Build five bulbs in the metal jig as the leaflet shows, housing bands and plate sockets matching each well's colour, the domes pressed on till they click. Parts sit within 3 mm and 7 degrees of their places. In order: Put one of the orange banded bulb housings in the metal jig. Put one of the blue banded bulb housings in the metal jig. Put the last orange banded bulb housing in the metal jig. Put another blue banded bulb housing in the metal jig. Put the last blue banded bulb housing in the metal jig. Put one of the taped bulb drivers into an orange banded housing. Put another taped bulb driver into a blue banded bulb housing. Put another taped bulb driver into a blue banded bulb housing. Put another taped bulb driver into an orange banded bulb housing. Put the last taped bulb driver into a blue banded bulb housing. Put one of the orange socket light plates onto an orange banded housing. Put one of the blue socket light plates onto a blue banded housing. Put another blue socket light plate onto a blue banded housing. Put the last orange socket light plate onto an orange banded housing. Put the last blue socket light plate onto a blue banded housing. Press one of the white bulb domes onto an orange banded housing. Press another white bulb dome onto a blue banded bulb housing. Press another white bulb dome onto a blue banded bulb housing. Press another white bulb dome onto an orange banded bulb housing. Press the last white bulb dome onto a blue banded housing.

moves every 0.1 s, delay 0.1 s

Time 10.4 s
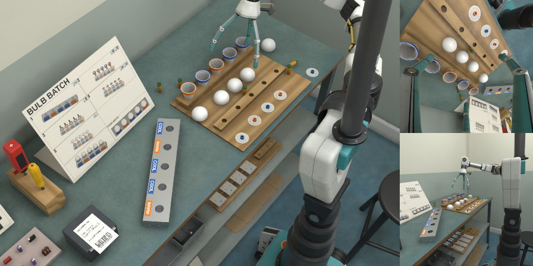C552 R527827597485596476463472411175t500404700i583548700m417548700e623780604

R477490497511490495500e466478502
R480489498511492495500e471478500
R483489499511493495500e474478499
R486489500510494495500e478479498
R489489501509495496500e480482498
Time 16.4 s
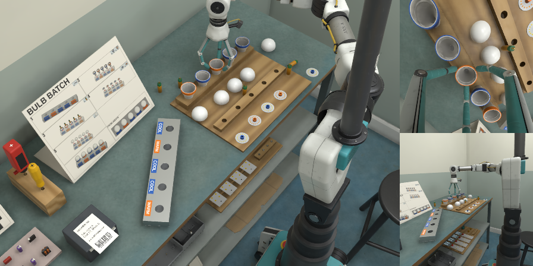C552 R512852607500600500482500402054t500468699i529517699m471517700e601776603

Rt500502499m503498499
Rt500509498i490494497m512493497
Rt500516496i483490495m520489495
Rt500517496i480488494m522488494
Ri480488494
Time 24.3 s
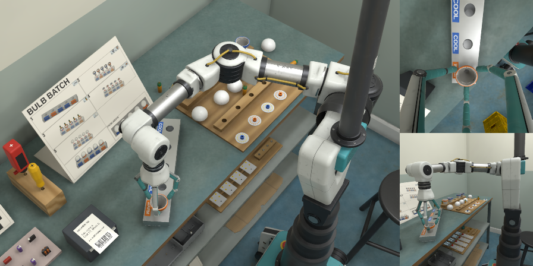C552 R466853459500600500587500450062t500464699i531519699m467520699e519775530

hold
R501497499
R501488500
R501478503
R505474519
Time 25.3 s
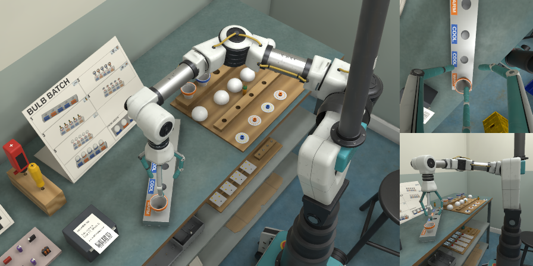C552 R470844477500600500586500449071t500458700i536521700m464521700e526770550

R518497565500501499500
R518498565
R518498565
R518498564
R517498564
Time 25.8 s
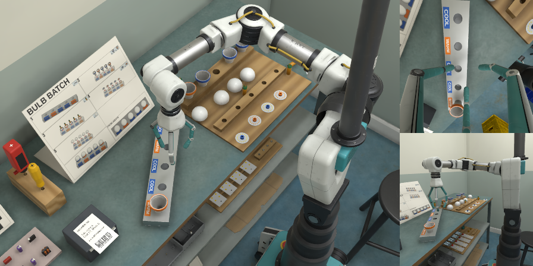C552 R478843506500600499586500448071t500458700i536521700m464521700e541770572

R517498564
R517497564501501500500
R518497564
R518497564
R517497565
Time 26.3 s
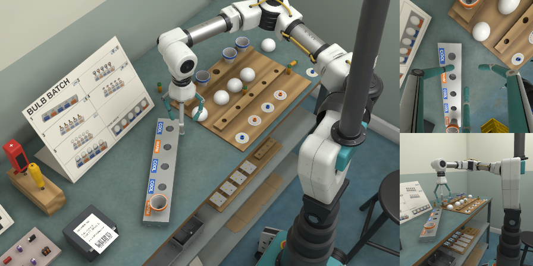C552 R485843534500600500585500448071t500458700i536521700m464521700e559771588

R517498565500501499500e541499523
R517498565e539500520
R517497564
R517497564501501500500
R517498564
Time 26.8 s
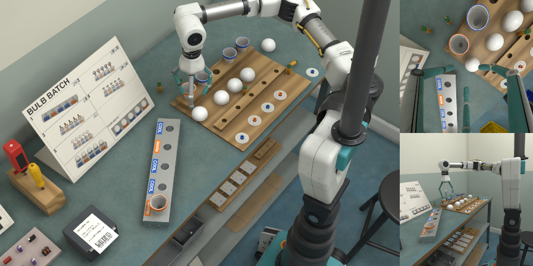C552 R491842562500600499585499447071t500458700i536521700m464521700e576771597

R517498563
R516499558
R514500551
R510505535
R506508519
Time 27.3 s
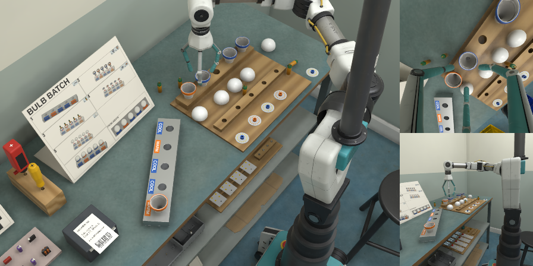C552 R498842588500600499584499446071t500458700i536521700m464521700e587773600

R502508506
hold
R500501499
hold
hold
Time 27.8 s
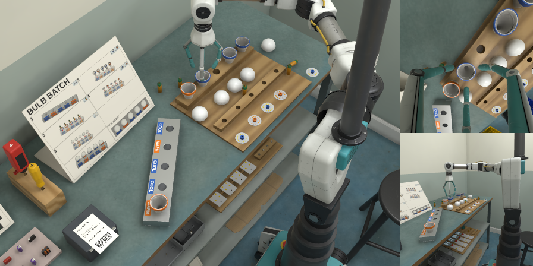C552 R499845592500600500584500446071t500458700i536521700m464521700e587774601

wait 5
R500498498
hold
hold
R501507498500503500500
R501515498500505500500
R501519498
R500516498
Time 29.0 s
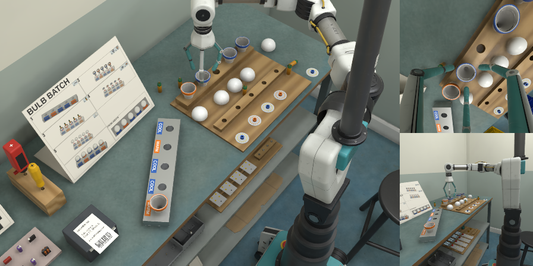C552 R499849591500600500582499443071t500458700i536521700m464521700e587776601

R500509498
hold
hold
R501499499
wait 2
Rt500505500i496497500m505497500
hold
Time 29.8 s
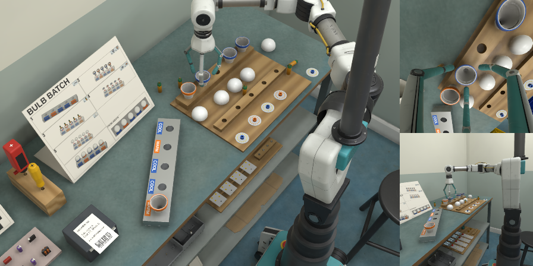C552 R499852591500600500582500443070t500459700i536521700m464521700e587777601

Rt500505500i496497500m505497499
Rt500505500i495498500m505497499
Rt500505500i495498500m505497500
Rt500505500i495498500
Rt500501500i499500500m499500500
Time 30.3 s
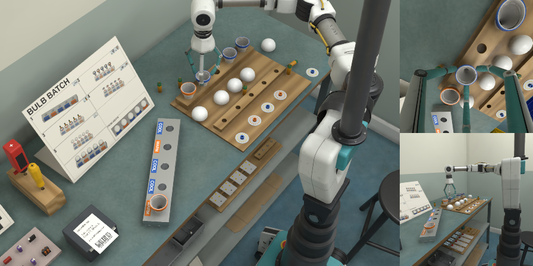C552 R499852591500600500582500443054t500467700i529517700m472517700e587777601

Rt500506498i492495498m508495498
Rt500513496i484490495m517490495
Rt500518495i478486493m523487493
hold
Rt500516497
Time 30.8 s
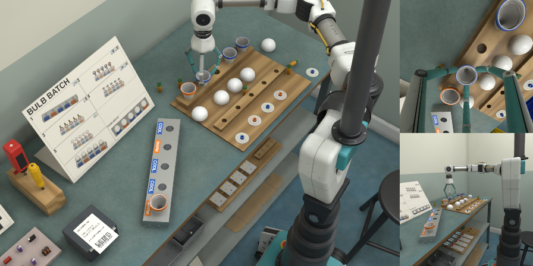C552 R499852591500600500582500443050t500469699i528517699m473516699e587777601

Rm521487494
hold
hold
R500488499
R500477498
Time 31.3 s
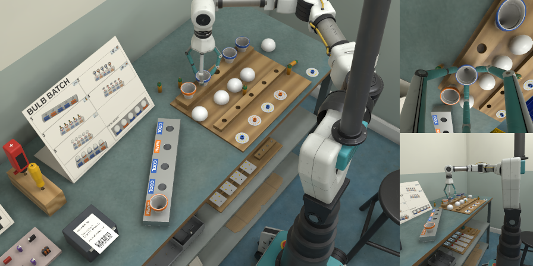C552 R499851591500600500582499443050t500469699i528517699m473516699e587777601

R499464497e500484499
R499457493
R496455485
R493458473500501500500
R489470458500506499500
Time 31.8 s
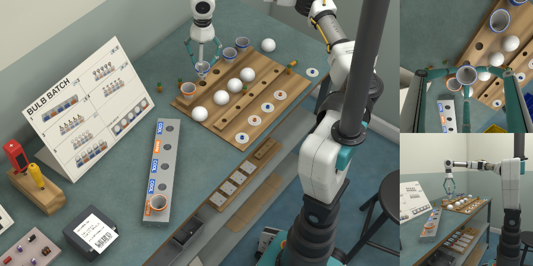C552 R498835587500600500582500442050t500469699i528516699m473516699e586769600

R485484447500511499500
R483495440500513499500
R482501436500512500500
R482504435500511500500e468497486
R482505435500511500500
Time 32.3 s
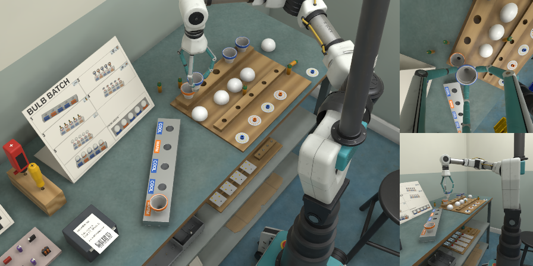C552 R491832563501600500571500430050t500469699i528516699m473516699e573767595

R482505435500511500500
R482505435499510500500
R482505435499510501500
R483504436500510501500
R483504435500511501500
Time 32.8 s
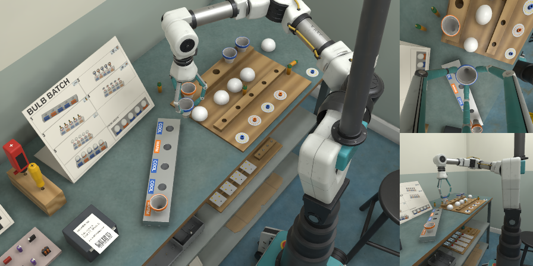C552 R483834536501600500560500420050t500469699i528516699m473516699e556766585

R482505435500511500500
R482505435499511500500
R482505436499510500500
R483505436500510500500
R483505436500510500500e465499458
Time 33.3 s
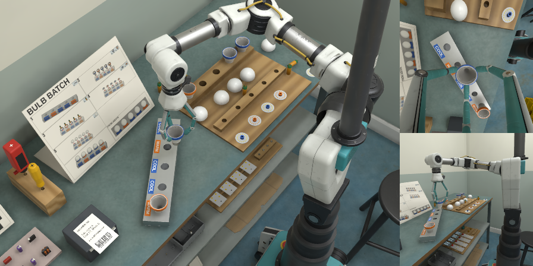C552 R476837508501600500546499411050t500469699i528516699m473516699e540766569

R482505435500511501500
R482505436500511501500
R485505442500510501500
R487506450500508500500
R491508466
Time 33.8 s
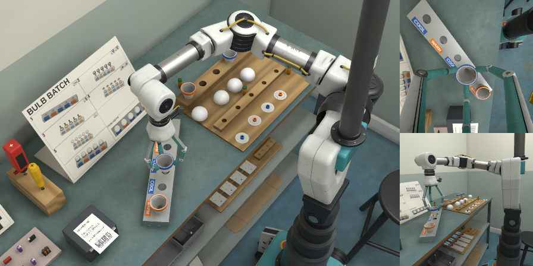C552 R469839483501600500532500405050t500469699i528516699m473516699e527765550

R495510480499503501500
R499508492
R500504497
R501501498
hold
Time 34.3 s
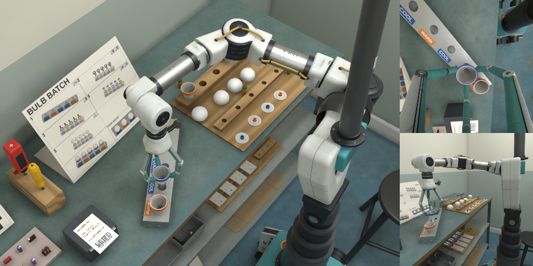C552 R467842478500600499529499404050t500469699i528516699m473516699e525767547

hold
hold
R500499499501500500500
hold
hold
hold
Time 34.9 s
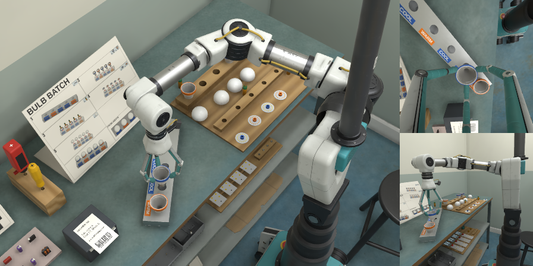C552 R467843478500600500530500404050t500469699i528516699m473516699e525767546

R500504500
R499509500
R499513499
R499512499
R501513498
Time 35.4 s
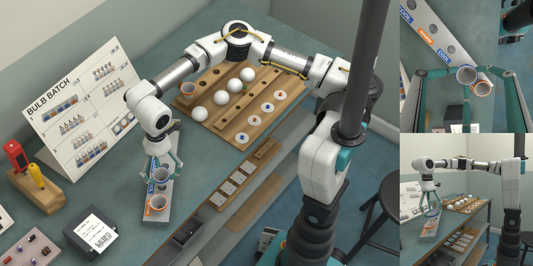C552 R467846478500600500530500404050t500469699i528516699m473516699e524769546

R501514499
R501515499
R500514499
R500509499t500515496m521488493
hold
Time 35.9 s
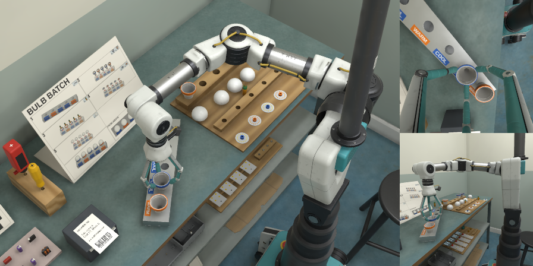C552 R467852478500600500530500404050t500469699i528516699m474516699e524772546

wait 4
R501500499
hold
hold
Rt500508499i489493498m510494498
Rt500501500i500500501m500500501
Rt500499500i501501500m499500500
Rt500499500i501501500m499501500
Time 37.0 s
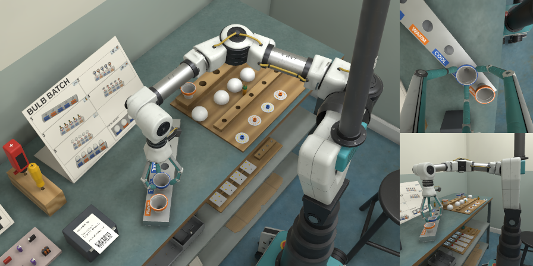C552 R467853478500600500530500404053t500467699i529517700m472517700e524772546

Rt500498499i502501499m499501499
Rt500497500i502501500m498501500
Rt500492500i506503500m493504500
Rt500493501
Rm495502500
hold
